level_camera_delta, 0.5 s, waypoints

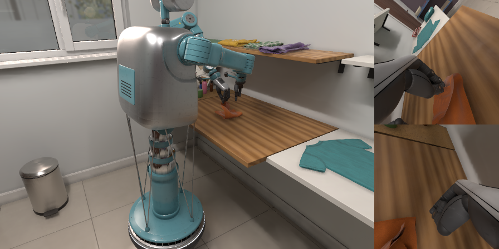R 305 482 1440, -14 96 -24, 34 27 90, 0, tips 21 44 81, 17 48 124, 6 44 74. L 205 447 1312, 13 99 8, -68 3 73, 0, tips 14 -43 124, 22 -49 125, 5 -43 123. Base. Camera 1328, -1 41 91, 100 2 0

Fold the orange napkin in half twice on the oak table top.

R500500500t500500500i500500501m500500500 L505492468506515497501t507464480i496526485m500508495 B500500500
